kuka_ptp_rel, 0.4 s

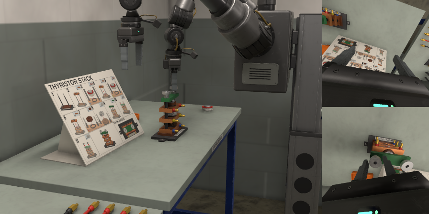R joints 138 -10 -141 119 -20 20 -173, 413 -45 194, 0 0 -100, -36 93 0, 41. L joints 143 39 -129 118 -70 34 161, 449 311 328, 0 0 -100, 0 100 0, 110. Torso joints 748. Base. Camera -77 1574 487, 31 -92 -22, -95 -32 0

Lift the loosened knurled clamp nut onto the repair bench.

R: PTP_REL {A1 -7.17, A2 7.37, A3 10.97, A4 -0.34, A5 -15.89, A6 -1.28, A7 30.45}
L: PTP_REL {A1 -0.12, A2 -0.05, A3 -0.01, A4 -0.03, A5 0.06, A6 -0.08, A7 0.03}
